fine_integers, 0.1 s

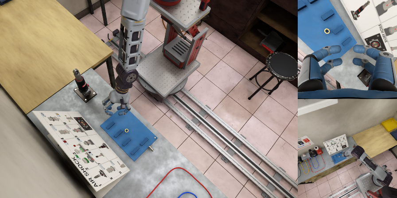R 714 240 910, 44 7 -89, 76 -56 33, 26, tips 18 -21 131, 18 21 131, -18 21 131, -18 -21 131. Base. Camera 917 601 1907, -34 -27 -90, -70 71 6
71447,24009,91023,25623,13941,6506,2571,1842,-2083,13078,1842,2088,13064,-1842,2068,13085,-1842,-2098,13085,0,0,0

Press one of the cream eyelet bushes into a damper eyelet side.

71391,25849,89876,25054,16987,5594,2612,1842,-2080,13078,1842,2146,13020,-1842,2075,13079,-1842,-2105,13078,0,-6,-2
